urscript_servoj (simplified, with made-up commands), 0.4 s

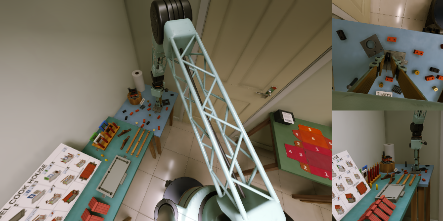R joints -40 65 90 0 26 -50, 684 545 48, 0 0 -100, -100 0 0, 26. Torso joints 255. Camera 47 235 944, 53 20 -82, 35 -94 0
servoj([-0.6954, 1.1290, 1.5638, -0.0014, 0.4474, -0.8769])
rq_move(218)
set_torso([0.255])

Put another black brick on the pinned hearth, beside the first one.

servoj([-0.6429, 1.1210, 1.4717, -0.0005, 0.5494, -1.0741])
